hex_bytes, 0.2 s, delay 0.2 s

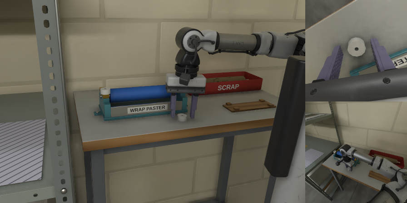R 101 330 776, -2 100 -1, -100 -2 -6, 49. Camera 350, 1 35 94, 100 -3 0

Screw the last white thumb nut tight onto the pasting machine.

8008008007F6803800FF6
